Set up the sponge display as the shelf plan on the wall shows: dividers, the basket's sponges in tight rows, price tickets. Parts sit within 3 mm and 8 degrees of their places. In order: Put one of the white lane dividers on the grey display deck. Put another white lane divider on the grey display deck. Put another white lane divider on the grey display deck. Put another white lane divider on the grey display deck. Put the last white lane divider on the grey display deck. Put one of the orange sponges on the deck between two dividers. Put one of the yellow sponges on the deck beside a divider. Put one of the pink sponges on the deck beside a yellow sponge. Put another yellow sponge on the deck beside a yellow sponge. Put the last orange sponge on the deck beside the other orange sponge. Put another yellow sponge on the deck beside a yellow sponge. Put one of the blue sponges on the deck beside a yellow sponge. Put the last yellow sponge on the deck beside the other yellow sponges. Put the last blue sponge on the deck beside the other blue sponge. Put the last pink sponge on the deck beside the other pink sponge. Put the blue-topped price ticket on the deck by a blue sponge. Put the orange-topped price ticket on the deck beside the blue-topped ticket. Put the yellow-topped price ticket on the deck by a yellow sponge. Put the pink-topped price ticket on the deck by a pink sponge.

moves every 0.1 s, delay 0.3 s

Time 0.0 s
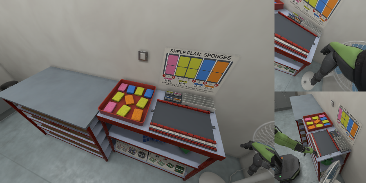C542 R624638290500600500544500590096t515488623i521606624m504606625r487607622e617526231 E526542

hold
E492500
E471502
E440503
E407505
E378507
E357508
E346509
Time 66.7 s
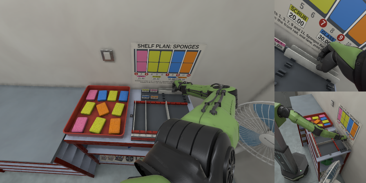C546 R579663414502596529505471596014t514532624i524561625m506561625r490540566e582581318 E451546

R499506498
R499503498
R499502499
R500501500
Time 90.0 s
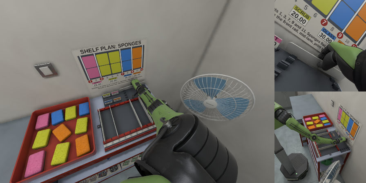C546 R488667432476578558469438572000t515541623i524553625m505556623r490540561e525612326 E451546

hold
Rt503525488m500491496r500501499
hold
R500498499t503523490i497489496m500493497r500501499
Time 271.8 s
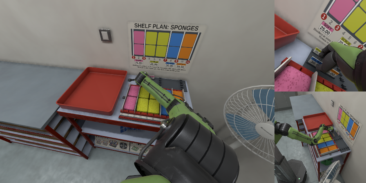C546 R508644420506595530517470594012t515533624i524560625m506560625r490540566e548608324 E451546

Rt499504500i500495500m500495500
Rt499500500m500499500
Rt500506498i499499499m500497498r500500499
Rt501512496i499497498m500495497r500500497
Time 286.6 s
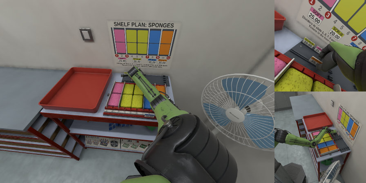C546 R494645428504598521509478597011t515534624i524560625m507560625r490540566e528607330 E451546

Rt500501500i500495500m500499500
Rt500503499i500498500m500498499
Rt501508497i499498499m499496498r500500499
Rt501514496i499496498m499493497r500500497
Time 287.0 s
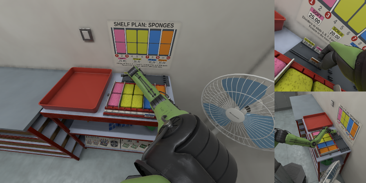C546 R494644428504598521509478597001t515539625i524555625m507554626r490540566e528607330 E451546

Rt501516494i498494497m499492496
R500498499r500500497
R500495499m499491496r500500497
R500490499
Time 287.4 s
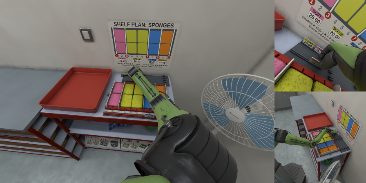C546 R494645428504598521509478597000t515540625i524554625m506554626r490540564e528607330 E451546

R499484497501501499500r500500497
R499477495502501499500
R499472492503501500500m500492496r500501497
R499473492503501500500
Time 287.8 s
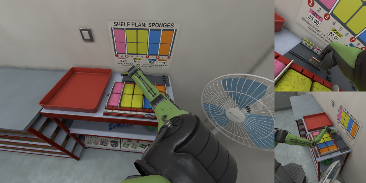C546 R494642428504598522510478597000t515541624i523554625m506553626r490540561e528607330 E451546

R499478493502501500500
R499486496r500501498
R499494498501500500500
hold
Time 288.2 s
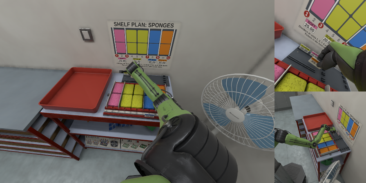C546 R493631425505597525511474596000t515541624i523554625m506553626r490541558e532606330 E451546

hold
B499500500
B493500498
B482500495
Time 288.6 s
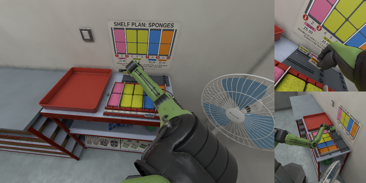C546 R493628424505596527511473596000t515541624i523554625m506553626r490542556e533606330 E451546

B468500492
B456500489
B446501486
B440501483
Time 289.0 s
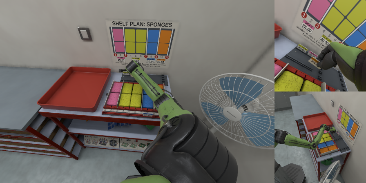C546 R494629424505596526511473596000t515541624i523554625m506553626r490542556e533606330 E451546

B436501483
B435501484
B436501484
B441501485
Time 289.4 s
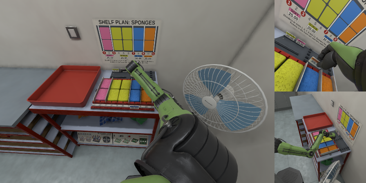C546 R493629424505596527511473596000t515541624i523554625m506553626r490542556e530606333 E451546

B449501487
B460501490
Rt500514495r500501500 B472500494
B485500497
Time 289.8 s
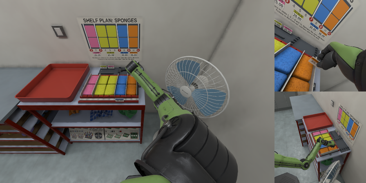C546 R493628424505596527511473596000t515541624i523554625m506553626r490542556e530606333 E451546

hold
hold
hold
hold
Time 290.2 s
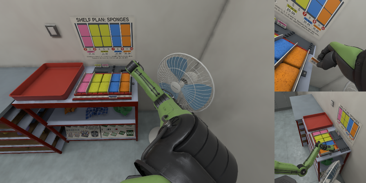C546 R493628424505596527511473596000t515541624i523554625m506553626r490543556e532606331 E451546

R501499499
hold
hold
R500499500
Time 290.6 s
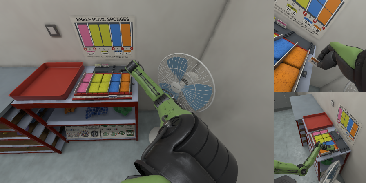C546 R493629424505596526511473596000t515541624i523554625m506553626r490543556e533606330 E451546

R500494500e500494500
R500487500e500487500
R500483499e500483500
R500486499e500486500
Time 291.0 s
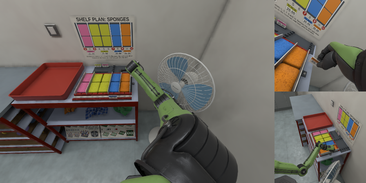C546 R493629424505596527511473596000t515541624i523554625m506553626r490543556e533606330 E451546

hold
R500499500
hold
hold
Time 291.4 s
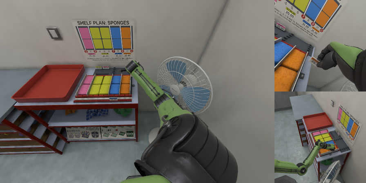C546 R493628424505596527511473596000t515541624i523554625m506553626r490543556e533606330 E451546

hold
R495500493499499500500
R490502485498498499500
R484504473497497499500
R480504463496496498500
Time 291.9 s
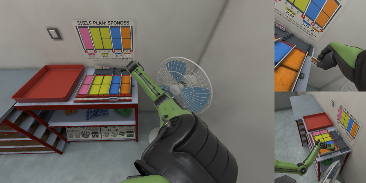C546 R493628424505596527511473596000t515541624i523554625m506553626r490543556e533606330 E451546

R478504456495495498500
R477504453494494499500
R478506453494494499500
R481507453494494499500
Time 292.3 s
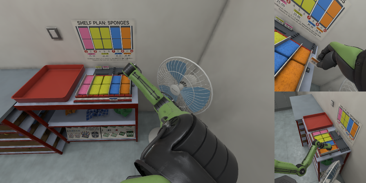C546 R489630416505597524508476597000t515541624i523554625m506553626r490543556e533609327 E451546

R484511455494494500500
R486515459493495500500
R490520470494496500500
R494522482496497501500
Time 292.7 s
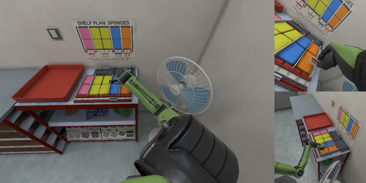C546 R479632394505599516498484599000t515541624i523554625m506553626r490543556e533616320 E451546

R497519492
R499513497498500501500
R500507499
R499503500
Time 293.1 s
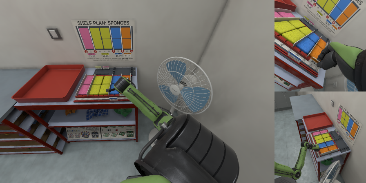C546 R476638382504599510493490599000t515541624i523554625m506553626r490543556e533622314 E451546

R499501500
hold
hold
R500500500
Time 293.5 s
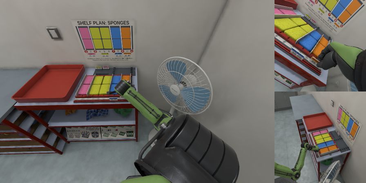C546 R475643380504600508492492599000t515541624i523554625m506553626r490543556e533623312 E451546

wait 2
R501503500
R501507500500499500500
R501509500
R500508500
R500506500
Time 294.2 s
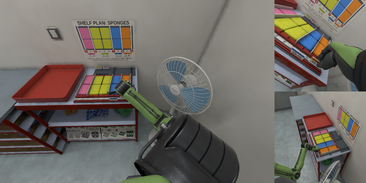C546 R475644380503600508492492599000t515541624i523554625m506553626r490543556e533623312 E451546

R500504500t499513495m499491495
R500504500499500500500
R499504500
R499504500
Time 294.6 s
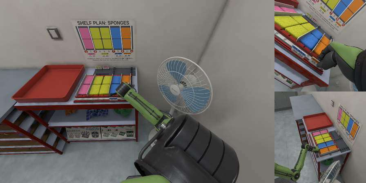C546 R475647380503600508491493599000t515541624i523554625m506553626r490543556e534623311 E451546

R500503500
hold
hold
R500500500
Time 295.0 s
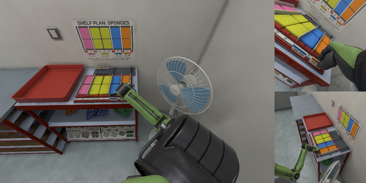C546 R475649380503600507491494599000t514540624i523554625m506553625r490543556e533624310 E451546

hold
hold
R500502500
R499503500t500510496i500495498m500494497
Rt500504499i500498499m500498499
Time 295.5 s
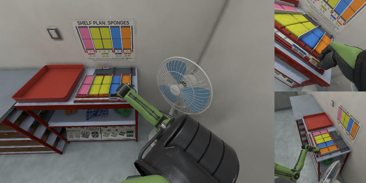C546 R475649381503600507491494599000t514540624i523554625m506553625r490543556e534624310 E451546

Rt500499500i500501500m500501500
Rt500498500i500503500m500502500
Rt500497500i500504500m500503500
Rt500496500i499504500m500504500
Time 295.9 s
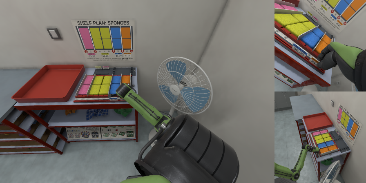C546 R475650381503600506491494599000t515540624i524554625m506553625r490543556e533624310 E451546

Rt500495500i500504500m500506500r500498504
R500500499500500500500r500497506
Rr500497507
Rr500499506
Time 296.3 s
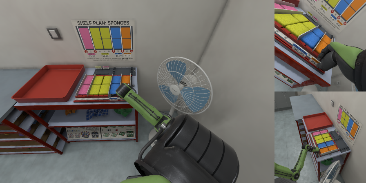C546 R475650381503600506491494599006t515536625i523558625m506556626r490543556e533624310 E451546

R500498500
R500490500501500500500
R500480500501500499500
R499475500501500499500r500500501
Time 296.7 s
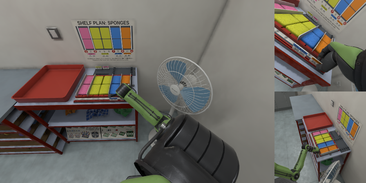C546 R475650380503600506491494599013t515533624i524561625m506561626r490540563e533624310 E451546

R499477500501500499500
R500485500
R500493500
R500498500500500500500
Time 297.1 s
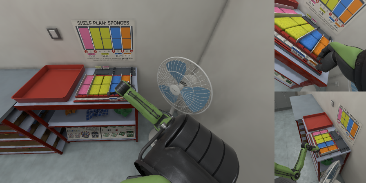C546 R475643380504600508491492599013t515533624i524561625m506561626r490540565e533623312 E451546

R500499500
hold
hold
B502500501
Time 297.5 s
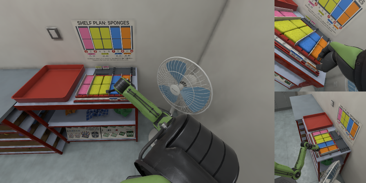C546 R475639380505599509491492599013t515533624i524561625m506561626r490540566e532622313 E451546

B510500505
B520500511
B531501518
B541501523
B550501527
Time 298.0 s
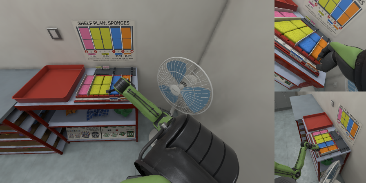C546 R475639381504599509491491599013t515533624i524561625m506561626r490540566e531622314 E451546

B557501530
R499500500 B563502534
B567502536
B570502537
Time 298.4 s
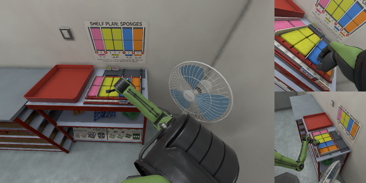C546 R475639381505599509491491599013t515533624i524561625m506561626r490540566e532622313 E451546

B570503537
B569503537
R499500499 B565502534
B560502530
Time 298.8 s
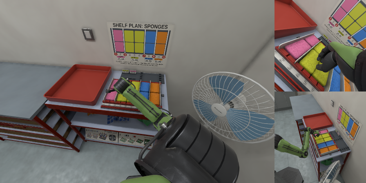C546 R475639380505600509491492599013t515533624i524561625m506561626r490540566e532622313 E451546

R501499499 B553502529
B546501524
B536501518
R502499499 B526501513
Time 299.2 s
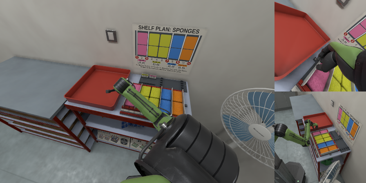C546 R475639380505600509491492599013t515533624i524561625m506561626r490540566e532622313 E451546

B515501508
hold
hold
hold
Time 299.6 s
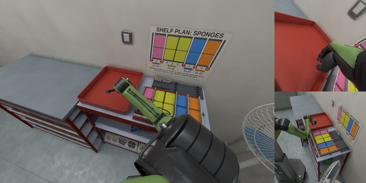C546 R475639380505600509491492599013t515533624i524561625m506561626r490540566e533622313 E451546

hold
hold
hold
hold
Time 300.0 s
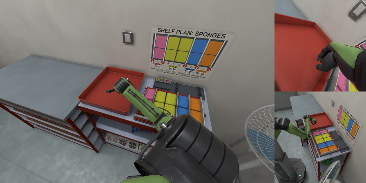C546 R475639381505599509492492599013t515533624i524561625m506561626r490540566e532622314 E451546

hold
R505498506502501500500 B500500500
R512495515503503499500
R522492526506505499500
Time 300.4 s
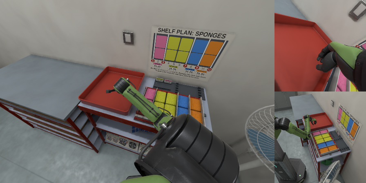C546 R475639381505599509492492599013t515533624i524561625m506561626r490540566e532622313 E451546

R529489534508507499500
R535489538509508498500
R536489539509508498500
R538492538508507498500
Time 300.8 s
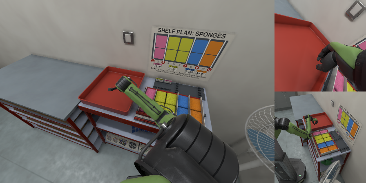C546 R480637387506599513495487599013t515533624i524561625m506561626r490540566e536619316 E451546

R540494537508507498500
R543498535508507499500
R544501533507507499500
R545503531507507500500
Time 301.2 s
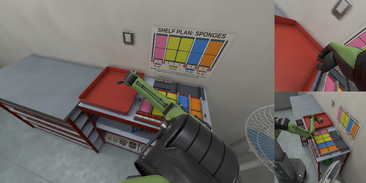C546 R495633403511596524506475597013t515533624i524561625m506561626r490540566e545611322 E451546

R546505530506506500500
R548506528506505500500
R549507525506505500500
R550507523505505501500
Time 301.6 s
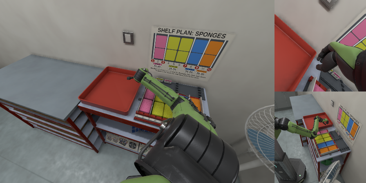C546 R510634416514594531514467593013t515533624i524561625m506561626r490540566e553604325 E451546

R550507521504505502500
R546508517504505502500
R539510513503504502500
R525509507
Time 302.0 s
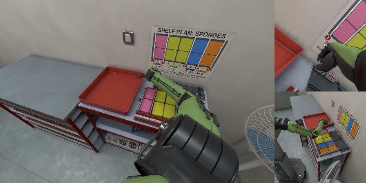C546 R533637429517591538522459588013t515533624i524561625m506561626r490540566e560598326 E451546

R511507503500500501500
R503504500
R501502500
hold
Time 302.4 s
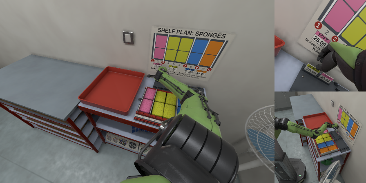C546 R549641435516590540528457586013t515533624i524561625m506561626r490540566e562595326 E451546

hold
hold
R500504499500500501500
R500508499499500502500
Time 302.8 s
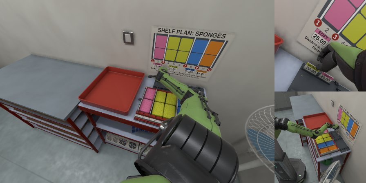C546 R550643435516590540528457586013t515533624i524561625m506561626r490540566e562595326 E451546

R500512499
R500512500499500502500
R500511499499500501500
R500509498499499501500
R500506498
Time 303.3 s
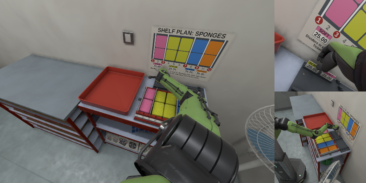C546 R550646435514591540529458586013t515533624i524561625m506561626r490540566e561597326 E451546

R500504498
hold
hold
Rt500505500i500497501m500495500
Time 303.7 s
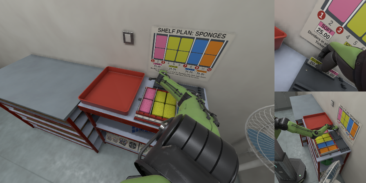C546 R550650435512591539529460587013t515533624i524561625m506561626r490540566e560598326 E451546

Rm500494500
Rt500505500i500495500m500494500
Rt500505500i500493500m500494500
Rt500505500i500494500m500495500
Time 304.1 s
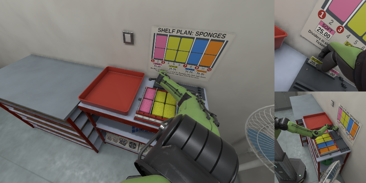C546 R550650434512592538528460587013t515533624i524561625m506561626r490540566e560598326 E451546

Rt500501499i500497499m500498499
Rt501507497i499498498m499497497r500500499
Rt502512495i499496497m499495496r500500497
Rt502515494i498495497m499493496
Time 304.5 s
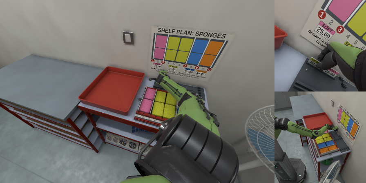C546 R550650434512592538528460587001t515538625i524554626m507554626r490540566e560598326 E451546

R499497500t502514495r500500497
R499493499i499494498r500500497
R499486498502501499500t501512496
R499481496502501498500i499494498r500500497
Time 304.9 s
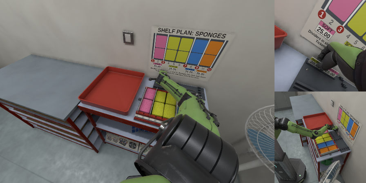C546 R550650434512592538528460587000t515540624i524554625m506554625r490540564e560598326 E451546

R499475494504501498500
R498472492505500498500t501513495r500501497
R497476492504500499500
R496483494503500499500
